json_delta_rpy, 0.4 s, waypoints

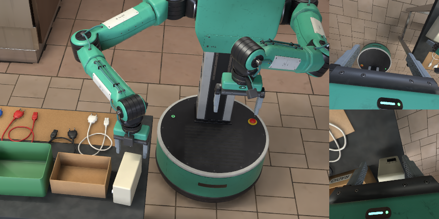R 648 -359 74, 0 1 -100, 17 99 1, 82. L 676 -44 336, 0 0 -100, 0 -100 0, 110. Camera 1737 -258 1336, -72 0 -69, -5 100 5

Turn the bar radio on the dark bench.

{"right": {"position": {"x": 4.6, "y": 7.9, "z": 1.3}, "rotation": {"roll": 0.1, "pitch": 0.0, "yaw": 0.5}}, "left": {"position": {"x": 0.0, "y": 0.1, "z": 0.0}, "rotation": {"roll": -0.1, "pitch": 0.0, "yaw": 0.0}}}
